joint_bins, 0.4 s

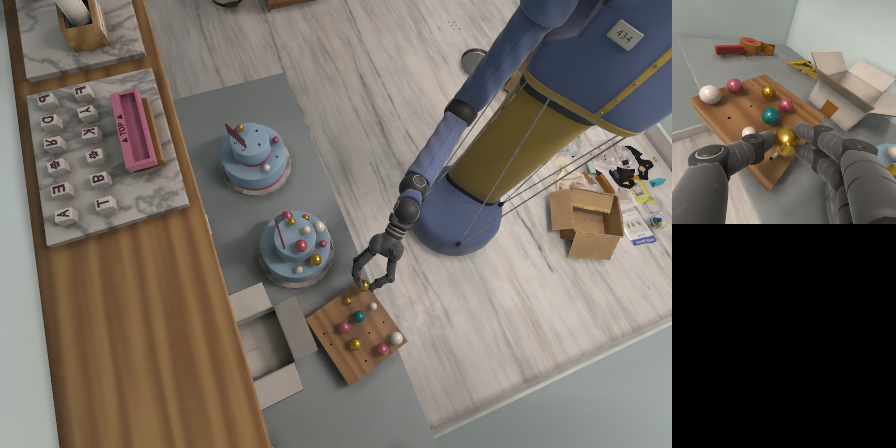R joints 6 5 -2 100 -11 -48 83, 892 -215 139, 83 10 -55, 27 -94 23, 23, tips 0 -22 175, 15 22 177, -15 26 177. Torso joints 935. Base. Camera 1157 -250 1262, -31 -13 -94, -57 82 7

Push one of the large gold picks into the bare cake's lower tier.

117 130 133 160 147 104 127 13 128 130 127 128 125 126 128 126 127 128 128 128 128
